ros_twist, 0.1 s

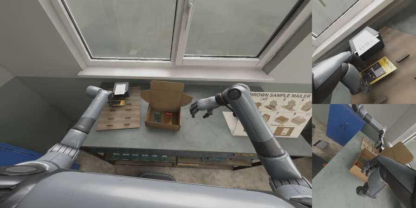R 465 -214 1028, 0 -1 -100, 10 99 -1, 44, tips 17 17 123, 26 77 125, 6 77 125, -15 77 121. L 617 398 901, -6 -5 -100, -98 -16 7, 47, tips 16 -15 123, 26 -78 125, 6 -78 124, -15 -72 121. Base. Head 5 52. Camera 127 7 1544, 61 5 -79, 9 -100 0

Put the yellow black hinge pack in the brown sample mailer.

right_twist: {linear: {x: 0.000, y: 0.000, z: 0.000}, angular: {x: 0.00, y: 0.00, z: 0.00}}
right_gripper: {position: 0.044}
right_thumb: {thumb_x: 0.000, thumb_y: 0.000, thumb_z: 0.000}
right_index: {index_x: 0.000, index_y: 0.000, index_z: 0.000}
right_middle: {middle_x: 0.000, middle_y: 0.000, middle_z: 0.000}
right_ring: {ring_x: 0.000, ring_y: 0.000, ring_z: 0.000}
left_twist: {linear: {x: -0.103, y: -0.019, z: 0.149}, angular: {x: 0.12, y: -0.08, z: 0.00}}
left_gripper: {position: 0.032}
left_thumb: {thumb_x: 0.000, thumb_y: 0.000, thumb_z: 0.000}
left_index: {index_x: 0.000, index_y: 0.000, index_z: 0.000}
left_middle: {middle_x: 0.000, middle_y: 0.000, middle_z: 0.000}
left_ring: {ring_x: 0.000, ring_y: 0.000, ring_z: 0.000}
cmd_vel: {linear: {x: 0.000, y: 0.000}, angular: {z: 0.00}}
head: {pan: 0.00, tilt: 0.00}
